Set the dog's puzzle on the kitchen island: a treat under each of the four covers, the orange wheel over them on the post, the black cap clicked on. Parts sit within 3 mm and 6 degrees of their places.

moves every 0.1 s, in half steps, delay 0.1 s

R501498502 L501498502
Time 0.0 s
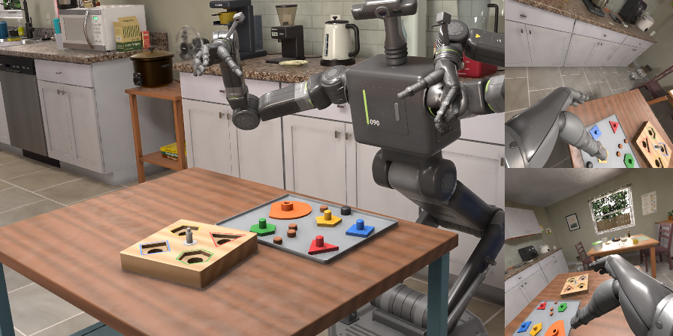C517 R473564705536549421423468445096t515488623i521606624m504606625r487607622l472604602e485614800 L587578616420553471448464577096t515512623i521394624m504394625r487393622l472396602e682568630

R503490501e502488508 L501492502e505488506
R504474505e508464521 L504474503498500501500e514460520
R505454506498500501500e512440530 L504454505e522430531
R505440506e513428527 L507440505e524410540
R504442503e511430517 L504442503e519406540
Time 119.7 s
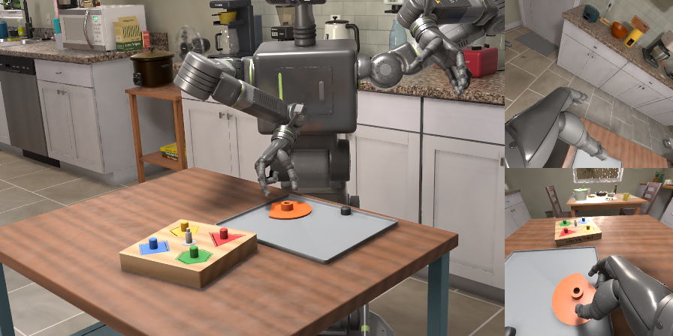C517 R508634650526580446410500457040t515508624i515584625m506543574r490540566l479539559e461561656 L599562627458553426410464525096t515512623i521394624m504394625r487393622l472396602e659536713

R507524481t500504500i500495500
R505518487t500504500i500495500
R503514492t500504500i500495500
R502508495t500504500i500495500
R499502498t500504500i500495500
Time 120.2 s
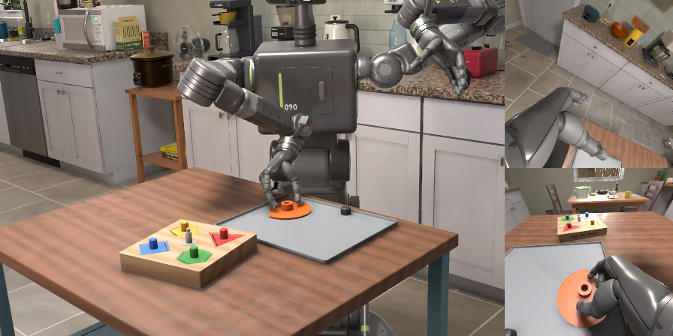C517 R510640646526580446410500457031t515514624i515577625m506543574r490540566l479539559e462564656 L599562627458553426410464525096t515512623i521394624m504394625r487393622l472396602e658536713

Rt500504500i500495500
Rt500504500i500495500
Rt500504500i500495500
Rt500504500i500495500
Rt500504500i500495500
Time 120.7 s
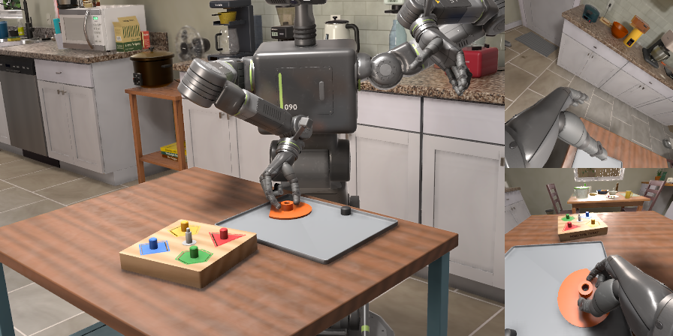C517 R511641645526580446410500457022t515520624i515570625m506543574r490540566l479539559e463564656 L599562627458553426410464525096t515512623i521394624m504394625r487393622l472396602e658536713

Rt500504500i500495500
Rt500505500i500495500
Rt500501500i500498500
Rt501507499i501492498m500500499r500500499l500500499
Rt501514496i502486495m501500497r500500497l500500497
Rt501518495i502483494
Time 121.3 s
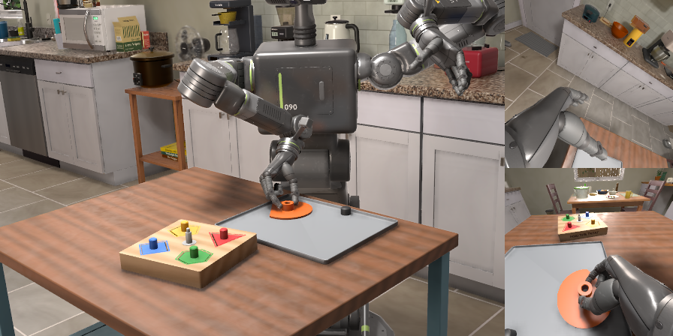C517 R511641645526580446410500457016t515523625i515566626m506543574r490540566l479539559e463564656 L599562627458553426410464525096t515512623i521394624m504394625r487393622l472396602e658536713

Rm500500497r500500497
Rt501518496i502483495m500500497r500500497l501501498
R498492501m500500497l501501498
R498478501m500500497r500500497l501501498
R497458499m500500497r500500497l500500498
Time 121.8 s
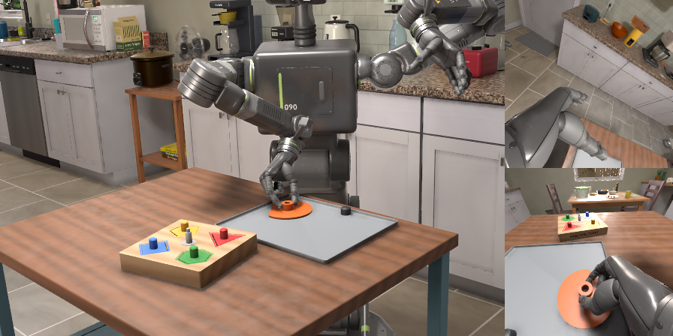C517 R511641645526580446410500457014t515524624i515564625m507544569r490540561l479540555e462564656 L599562627458553426410464525096t515512623i521394624m504394625r487393622l472396602e659536713

R493438494500502500500
R480428480500506500500m500500497r500501497l500500498
R465424461500510500500
R448436442500514500500
R436456426500516500500m500501498r500501499l500501499
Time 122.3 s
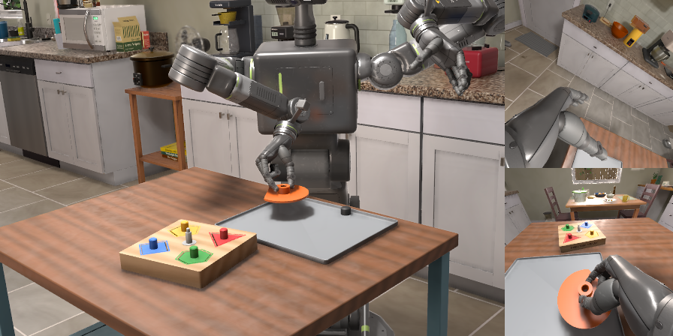C517 R507627642524580445408500460014t515524624i515564625m507544565r490541557l479540552e455554659 L599562627458553426410464525096t515512623i521394624m504394625r487393622l472396602e658536713

R428476418500518500500
R425488415498518501500e444488527
R425492415498516501500m500501500r499502499l500501499e454492525
R427492415500516500500e462496522
R427494416500516500500e466502517
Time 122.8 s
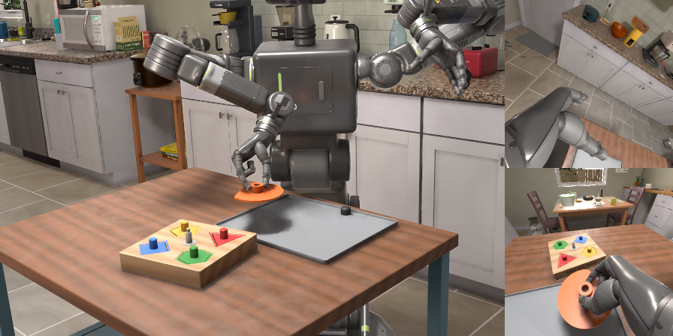C517 R491621622516580442404500473015t515524624i515564625m507545563r490542556l478541551e440548666 L599562627458553426410464525096t515512623i521394624m504394625r487393622l472396602e659536713

R425492415500518500500
R423494416498518501500
R425494415498518501500
R426494417500516500500
R427494416500516500500
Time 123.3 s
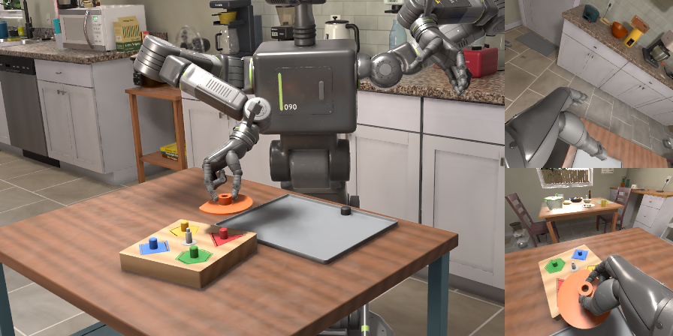C517 R473620602508580440401500487015t515525624i515564625m507545563r490543556l478542551e434550669 L599562627458553426410464525096t515512623i521394624m504394625r487393622l472396602e659536713

R431498424500514500500
R442502434498510501500
R456506450497506499500
R470510467
R484510483
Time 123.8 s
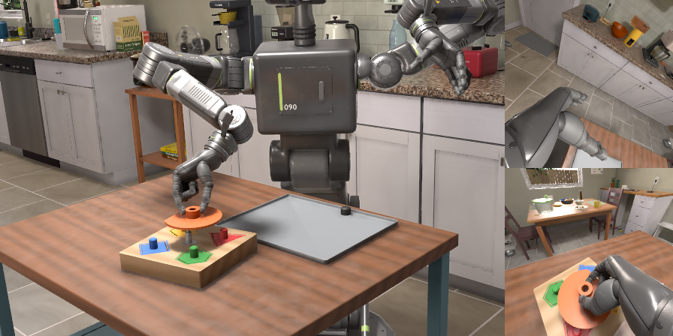C517 R458620584502580440400500497015t515525624i515564625m507545563r490543556l478542551e434554668 L599562626458553426410464525096t515512623i521394624m504394625r487393622l472396602e659536713

hold
hold
R499498503
hold
hold
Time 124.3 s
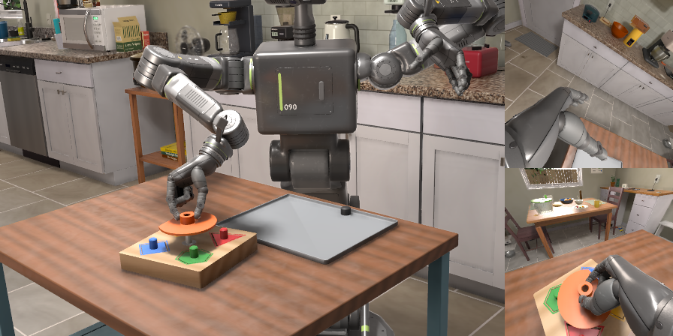C517 R456621582502580440400500497015t515525624i515564625m507545563r490543556l478542551e434556667 L599562626458553426410464525096t515512623i521394624m504394625r487393622l472396602e659536713

hold
hold
R498498505
hold
hold
R498496501
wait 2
R500502500498496501500
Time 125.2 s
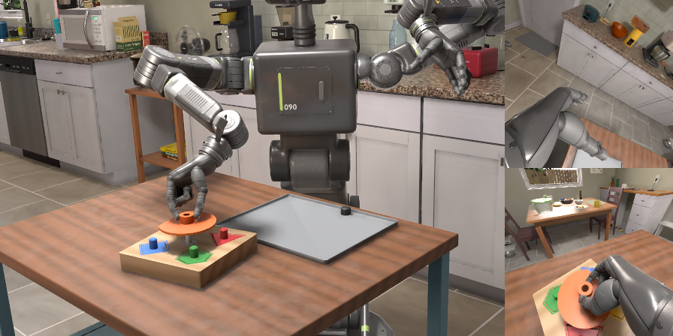C517 R455621582502580440400500497015t515525624i515564625m507545563r490543556l478542551e434556668 L599562626458553426410464525096t515512623i521394624m504394625r487393622l472396602e659536713

R500508500497494499500
R498512501497496499500
R496512502
R496514502
R498518501
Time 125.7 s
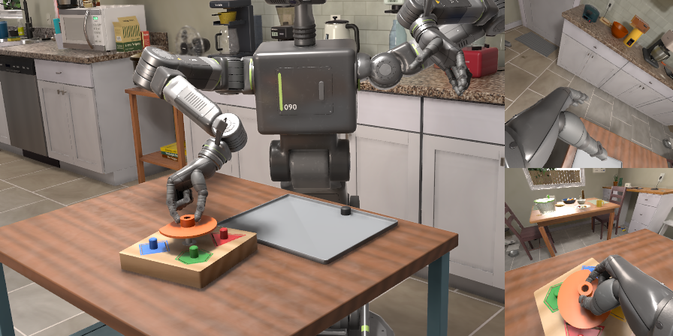C517 R456623582503579438400500495015t515525624i515564625m507545563r490543556l478542551e433557668 L599562626458553426410464525096t515512623i521394624m504394625r487393622l472396602e659536713

R499522503
R499522503
R499522503e506506495
R499520503
R500514500
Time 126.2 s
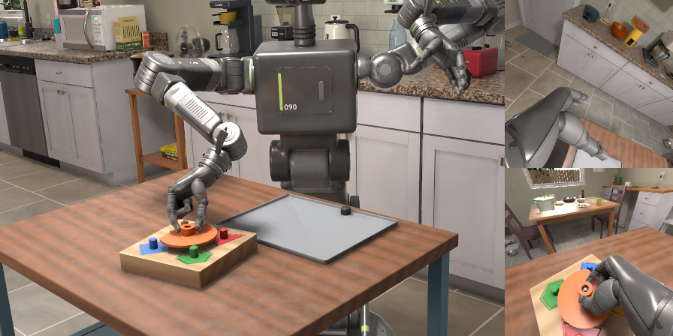C517 R455629582503579439400500495015t515525624i515564625m507545563r490543556l478542551e434559667 L599562626458553426410464525096t515512623i521394624m504394625r487393622l472396602e659536713

R498510501
R498504501
hold
hold
hold
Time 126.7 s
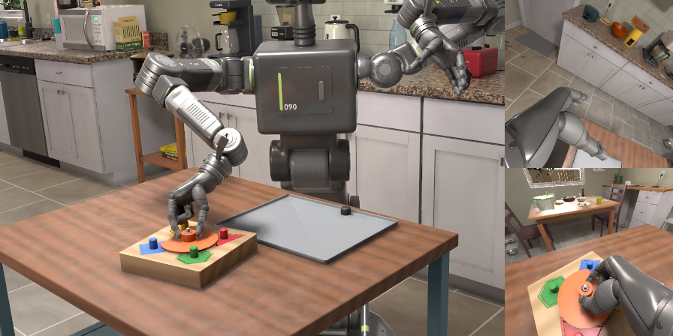C517 R456631581503579439400500495015t515525624i515564625m507545563r490543556l478542551e435560666 L599562626458553426410464525096t515512623i521394624m504394625r487393622l472396602e659536713

Rt500509498i501491498
R499500503t500499500i500499500
Ri500501500
R499498503t500498500i500501500
Rt500499500i500502500
R498498501t500498500i500502500
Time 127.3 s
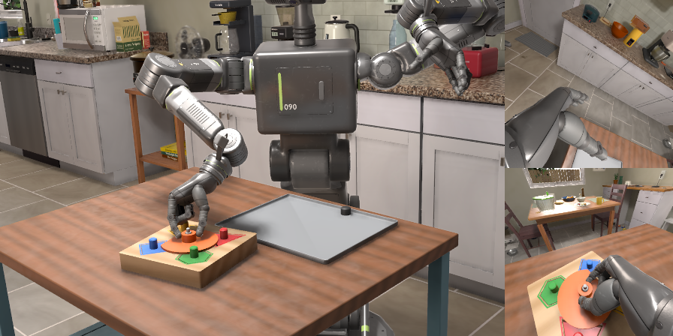C517 R456632582503579439400500495019t514522625i515567626m507545563r490543556l478542551e435561666 L599562626458553426410464525096t515512623i521394624m504394625r487393622l472396602e659536713

Rt500493500i500510500m500498503r500498504l500499503
R498494501i500510500m500498507r500499504
R499482503m500498507r500498507l501498506
R505466506500498500500t501499500m500500506l501499503
R523456518500492500500m499501505r500500504l500500503
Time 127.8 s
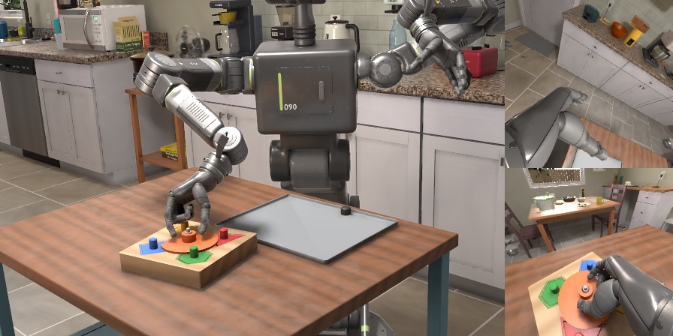C517 R456630582503579439400500495029t514516625i515577626m507543570r490541561l478540555e435560666 L599562626458553426410464525096t515512623i521394624m504394625r487393622l472396602e659536713

R544454529500486500500r500500502l500500502
R556466536500474500500m500500502r500500502
R556480536501464502500
R552490534501458502500r500500502l501500501
R549496531501458502500
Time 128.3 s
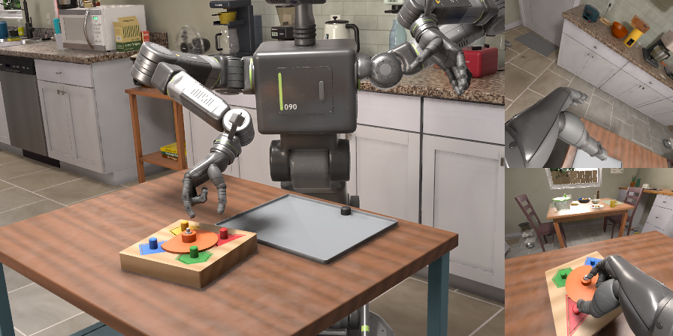C517 R467622588514579440403499476029t515516625i515578626m506543574r490541565l478540558e432554669 L599562626458553426410464525096t515512623i521394624m504394625r487393622l472396602e659536713

R548498529500458500500
R546500530500456500500l500499501
R546498530501456502500e483492516
R546498530501458502500e485490515
R548498529501458502500e485488515
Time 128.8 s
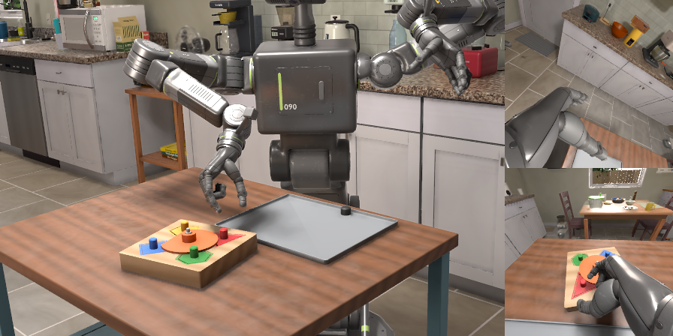C517 R480622595533580449417498444029t515516625i515578626m506543574r490541566l478539559e427552674 L599562627458553426410464525096t515512623i521394624m504394625r487393622l472396602e659536713

R548498529500458500500
R547496527500456500500
R547498527501456502500e482508513
R548500529501456502500e479518512
R550500528501458502500e485516507
